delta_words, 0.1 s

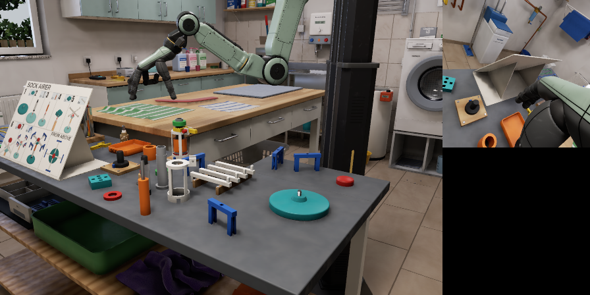R -232 170 1201, 0 100 0, -100 0 5, 115, tips 19 -13 147, 30 125 149, 8 126 150, -14 48 80. Base. Camera 402, 0 28 96, 100 0 0

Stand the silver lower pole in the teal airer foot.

R right 1 up 1 tipaway 0t500500500i500500500r500500499 B526500500
